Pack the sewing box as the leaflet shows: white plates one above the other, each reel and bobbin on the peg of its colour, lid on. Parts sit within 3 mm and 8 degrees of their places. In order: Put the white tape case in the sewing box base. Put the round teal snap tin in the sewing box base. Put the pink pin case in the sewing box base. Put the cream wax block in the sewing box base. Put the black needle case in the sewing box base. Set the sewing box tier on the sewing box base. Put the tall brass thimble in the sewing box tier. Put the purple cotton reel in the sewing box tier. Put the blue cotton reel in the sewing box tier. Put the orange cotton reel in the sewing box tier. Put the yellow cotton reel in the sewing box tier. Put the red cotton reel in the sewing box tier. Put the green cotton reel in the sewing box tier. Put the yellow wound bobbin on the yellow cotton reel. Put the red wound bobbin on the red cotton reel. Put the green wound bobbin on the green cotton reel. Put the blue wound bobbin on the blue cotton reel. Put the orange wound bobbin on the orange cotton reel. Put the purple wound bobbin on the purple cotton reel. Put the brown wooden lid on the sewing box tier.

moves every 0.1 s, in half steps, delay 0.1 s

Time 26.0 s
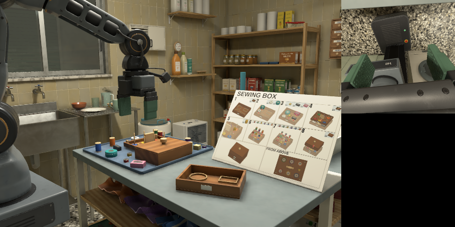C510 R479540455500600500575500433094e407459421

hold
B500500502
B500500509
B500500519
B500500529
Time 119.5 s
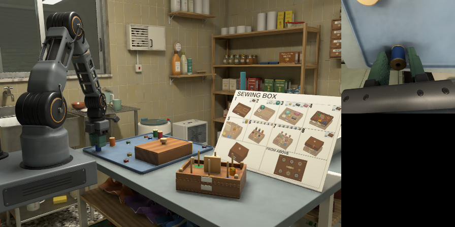C510 R422592564500600500583500444026e412471519

hold
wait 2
R500478498
R502452498
R509426492
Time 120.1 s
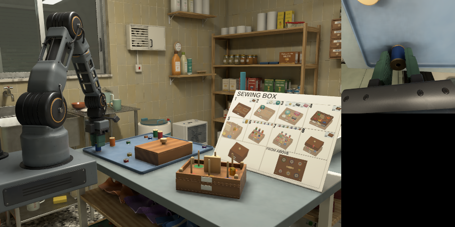C510 R422589564500600500583500444025e411468515

R517410486
R531408473
R545418460
R560434448
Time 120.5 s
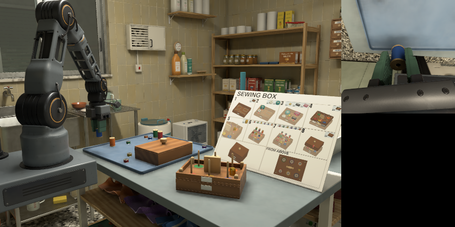C510 R426570560500600501583501444025e409462498

R569450438
R576468433498502498500
R579480430
R581492428
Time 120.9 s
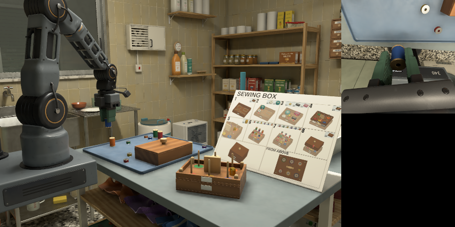C510 R441561547500600501582500443025e408460487

R583498427
R583500427
R583500427500502500500
R583502427
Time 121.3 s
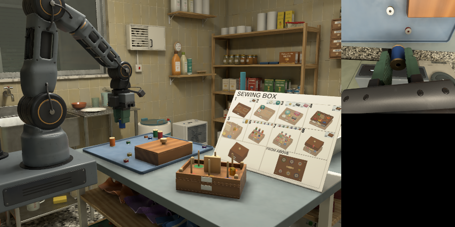C510 R458560531500600500582500443025e409460484

R583502429
R583502429
R583500427
R582502425
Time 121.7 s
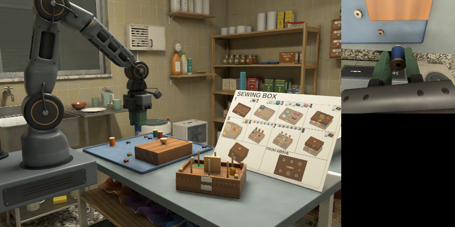C510 R476560516499600501582501442025e416460484

R583502427
R583502429
R583502427
R583502427
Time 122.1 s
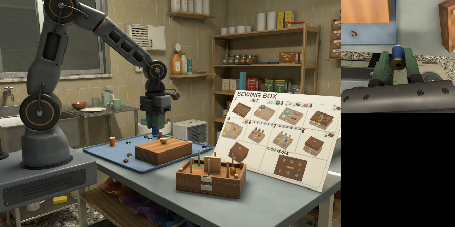C510 R493560501500600501582501442025e426463483

R583502427500502498500
R583502427
R583502427
R583502427
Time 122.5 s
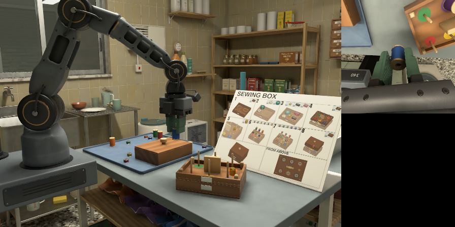C510 R510560485500600501581500442025e439468480

R583502427
R583502427
R583504427
R581510429
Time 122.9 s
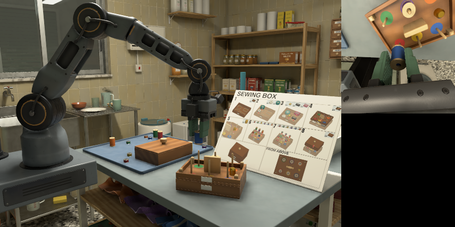C510 R528560470500600501581500442025e452477474

R576518435
R559530449500502500500
R536536468
R517526486
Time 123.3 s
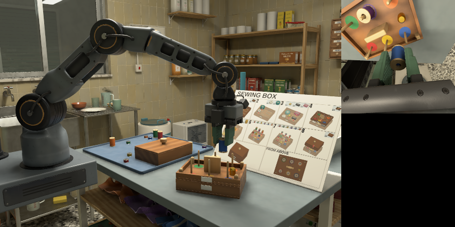C510 R542564458500600501581501441025e463488469

hold
hold
hold
R500502500
R500506498498500498500
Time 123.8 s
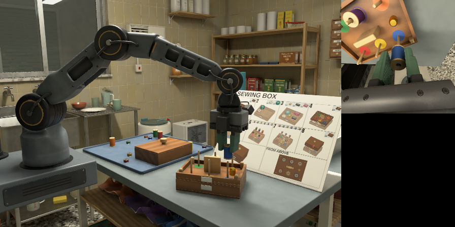C510 R543566457500600501581500441025e464489469

R498510498
R498512500500500500500
R500512500
R502516500
